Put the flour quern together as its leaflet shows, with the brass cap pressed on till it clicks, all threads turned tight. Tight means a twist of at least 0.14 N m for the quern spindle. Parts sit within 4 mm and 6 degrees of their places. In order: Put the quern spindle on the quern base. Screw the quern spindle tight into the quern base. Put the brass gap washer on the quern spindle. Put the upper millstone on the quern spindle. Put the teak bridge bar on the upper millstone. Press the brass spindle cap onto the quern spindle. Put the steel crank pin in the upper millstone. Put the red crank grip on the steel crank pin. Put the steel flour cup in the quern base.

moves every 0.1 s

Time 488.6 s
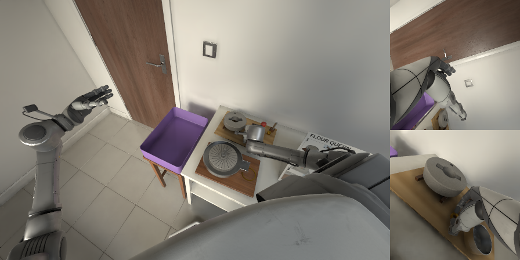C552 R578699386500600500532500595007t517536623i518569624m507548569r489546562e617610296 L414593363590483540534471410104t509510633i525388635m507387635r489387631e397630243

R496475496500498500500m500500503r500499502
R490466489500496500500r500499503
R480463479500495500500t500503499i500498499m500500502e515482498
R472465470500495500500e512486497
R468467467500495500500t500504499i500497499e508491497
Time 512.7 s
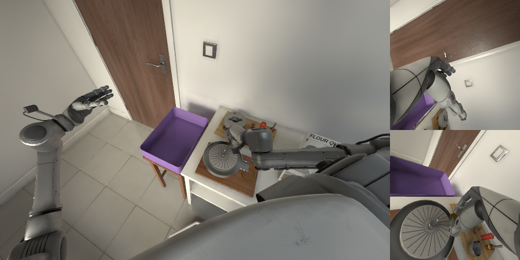C552 R541657349499600506463494593007t517534622i519566624m507548569r489547561e633588295 L414593363590483540534471410104t509510633i525388635m507387635r489387631e398630243

R483504482499485501500
R492514490499488500500
R498512496499493500500
R499504498
hold
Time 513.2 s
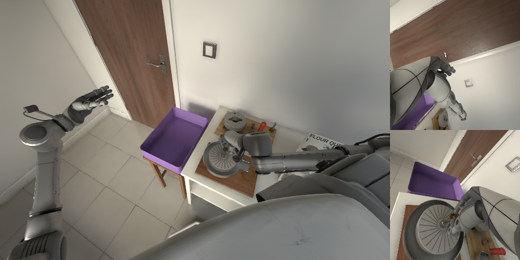C552 R536661344498600505448495585007t517534622i519566624m507548569r489547561e632588295 L414593363590483540534471410104t509510633i525388635m507387635r489387631e398630243

hold
hold
R500500499500500503500
R501500499499500505500
R502499499498500506500
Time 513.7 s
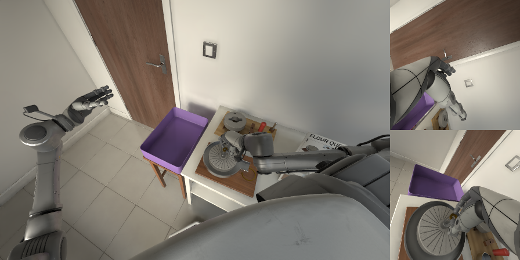C552 R536661344493600504448493585007t517534622i519566624m507548569r489547561e633588294 L414593363590483540534471410104t509510633i525388635m507387635r489387631e398630243

R501499499497500506500
R500500499498501506500
R500500499499501505500
R500499499499500503500
R500499499
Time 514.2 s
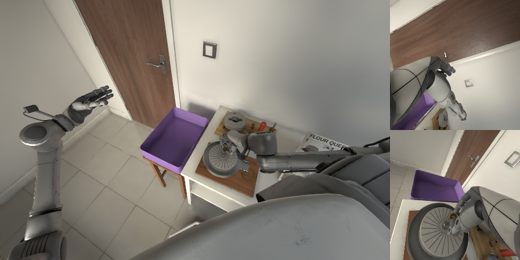C552 R536661344485599500449492586007t517534622i519566624m507548569r489547561e635586292 L414593363590483540534471410104t509510633i525388635m507387635r489387631e398630243

hold
hold
R500500499
R500501499
R499502498
R499502498
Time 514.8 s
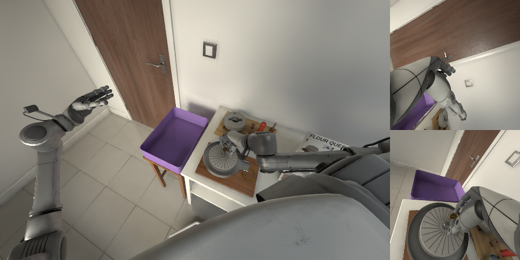C552 R536662344485599500449492586007t517534622i519566624m507548569r489547561e635587292 L414593363590483540534471410104t509510633i525388635m507387635r489387631e398630243

R500502499
R500501499
hold
hold
R500500498
R500502499
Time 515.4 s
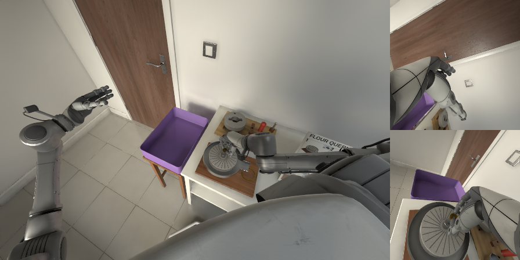C552 R536663344485599500449492586007t517534622i519566624m507548569r489547561e635587291 L414593363590483540534471410104t509510633i525388635m507387635r489387631e398630243

R500504499
R499504499
R499504498
R500505499
R500505499
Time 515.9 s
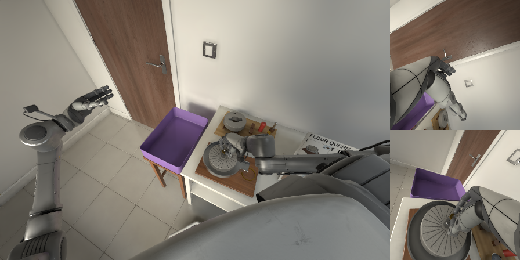C552 R536666344485599500449492586007t517534622i519566624m507548569r489547561e634590290 L414593363590483540534471410104t509510633i525388635m507387635r489387631e398630243

R500504499
R500504498
R500505498
R499505499
R499505499
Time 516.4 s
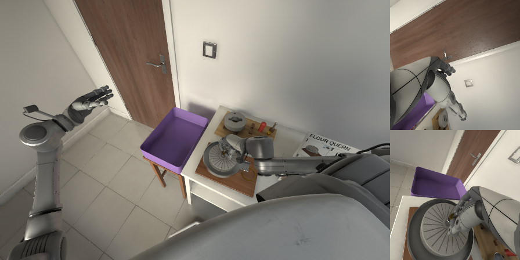C552 R536669344485599500449492586007t517534622i519566624m507548569r489547561e633592289 L414593363590483540534471410104t509510633i525388635m507387635r489387631e398630243

R500504499
R500504498
R500504499
R500503499
hold
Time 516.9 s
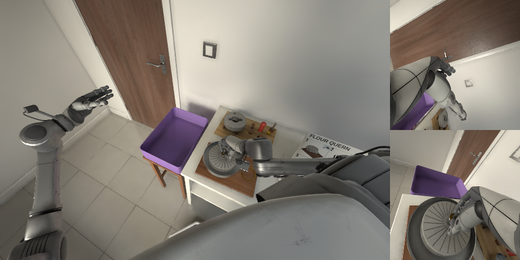C552 R536671344485599500449492586007t517534622i519566624m507548569r489547561e633594289 L414593363590483540534471410104t509510633i525388635m507387635r489387631e398630243

hold
Rt501504499i500495498m500500499
Rt500501500i500498500
Rt500499500i500501500m500500501
Rm500500501
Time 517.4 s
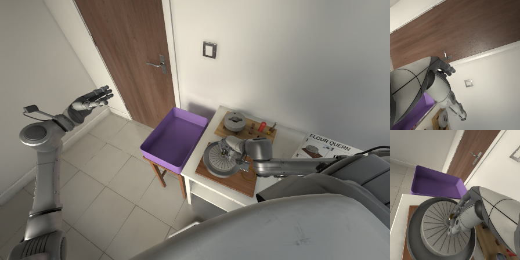C552 R536671344485599500449492586007t517534622i519566624m507548568r489547561e633594289 L414593363590483540534471410104t509510633i525388635m507387635r489387631e398630243

R500499499500501500500t500499500i500502500
R500498498t499496500i499505500m500499504r500499503
R500490498t499493500i499508499m500500506r500499506
R500482499501499500500t499492500i499508499m500499508r500499506e504485510
R501477499t499496500m500500506r500499506e505480511
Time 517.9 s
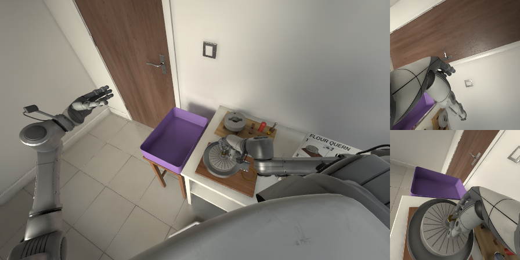C552 R536667344485599501450492586018t516527622i518574623m507547575r489545566e634591290 L414593363590483540534471410104t509510633i525388635m507387635r489387631e398630243

R501476499m500500505r500498504e506480509
R501472499r500499503e505479509
R501470498r500499502
R500473498
R500479498
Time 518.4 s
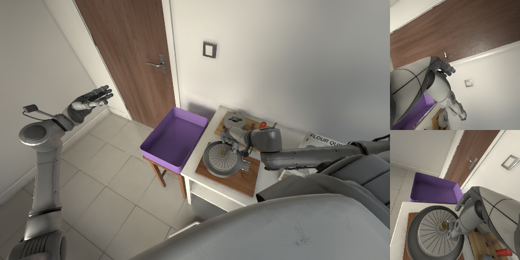C552 R537654344485599501449491586020t516526622i517576623m507547580r489543571e637579293 L414593363590483540534471410104t509510633i525388635m507387635r489387631e397630243

R500488499
hold
hold
hold
Rt500499501i500501502m500500501
Rt498494506i500509508m499501512r500499505
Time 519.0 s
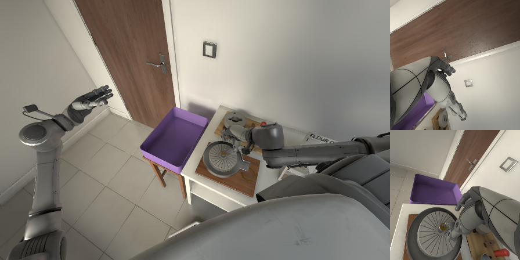C552 R537651344485599501449492586021t515525623i517577625m507547581r489543571e637577294 L414593363590483540534471410104t509510633i525388635m507387635r489387631e397630243

Rt496481512i502522512m498512535r499502528
Rt494471510i505530509m499543550r499523552
Rt495473504i506521503m500556540r499562551
Ri505509500m501545517r501561529
Rt499493498i503504499m501524501r501540506
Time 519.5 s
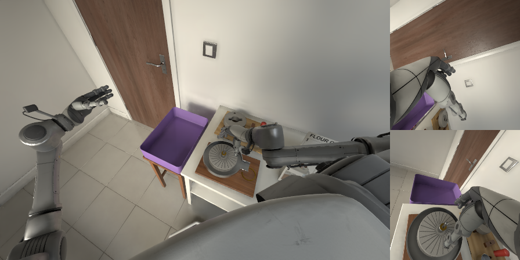C552 R537651344485599501449492586098t509492634i524608636m506603636r489601633e637577294 L414593363590483540534471410104t509510633i525388635m507387635r489387631e397630243

Rm501512499r501518499
Rr500509499
Rt500499500
R502500504499502500500t501506501i500497501m500493501r500495500
R506502514498505501500t502510501i500493500m500489500r500491500
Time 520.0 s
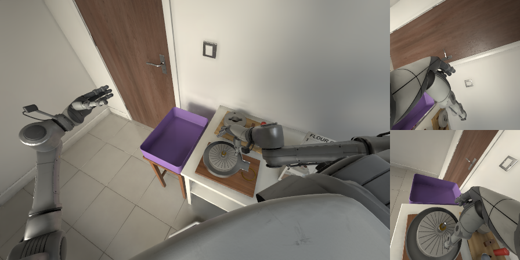C552 R538651346485599500451492587099t509494634i525610636m507608635r489609632e637577294 L414593363590483540534471410104t509510633i525388635m507387635r489387631e398630243

R511505526497509502500t502512500i500491500m500488500r500489500
R516508537495512502500t502511500i500491499m500489500r500490500
R519510544494514503500t502510500i500491500m500490500r500490500
R521510548495516503500t501505500i500490500m500495500r500491500
R521510549495517503500t501504500i500494500m500496500r500496500
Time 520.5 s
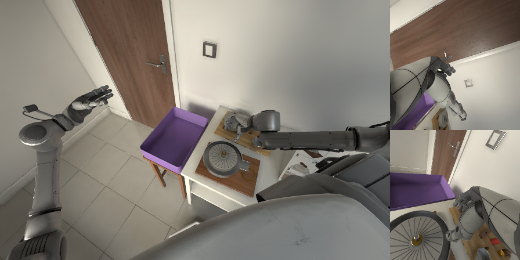C552 R547657367479598495473500596069t512509634i524594635m507593635r489593632e635577299 L414593363590483540534471410104t509510633i525388635m507387635r489387631e397630243

R521510548494517503500i500495500r500497500e489503519
R521510548494516503500t500504500i500499500
R521509549495516503500t500501500i500499500
R521510549495517503500i500499500
R522510549495517503500
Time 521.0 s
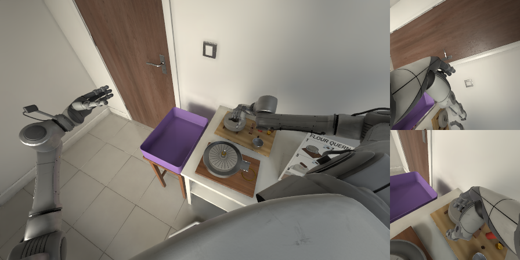C552 R558663393470595490502511599064t512511634i524591635m507591635r489592632e629579309 L414593363590483540534471410104t509510633i525388635m507387635r489387631e398630243

R521511548494517502500
R521510548494516502500
R521510548495516502500
R521510548495517502500
R520514544494517502500
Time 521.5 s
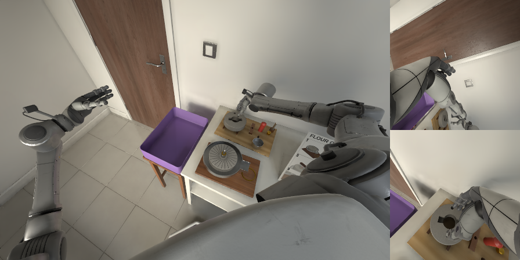C552 R569669419461592489530523593064t512511634i524591635m507591635r489591632e616585322 L414593363590483540534471410104t509510633i525388635m507387635r489387631e398630242

R517520537494517502500
R512524525495515502500
R506524512497511501500
R502517503499507500500
R500508499
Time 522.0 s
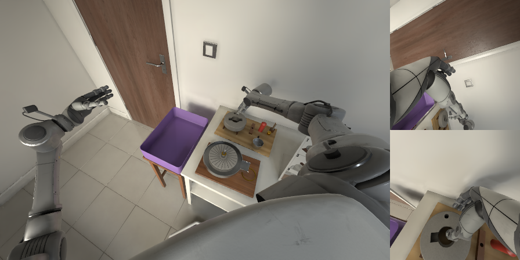C552 R573680429455589491546532583064t512511634i524591635m507591635r489591632e602593330 L414593362590483540534471410104t509510633i525388635m507387635r489387631e398630242

hold
hold
R499499498500500499500
hold
hold
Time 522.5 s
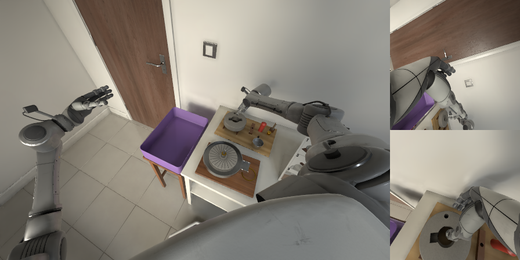C552 R573680429456590491547531583064t512511634i524591635m507591635r489591632e601594330 L414593362590483540534471410104t509510633i525388635m507387635r489387631e398630242

hold
hold
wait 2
R499506498
R499515499
R499518499
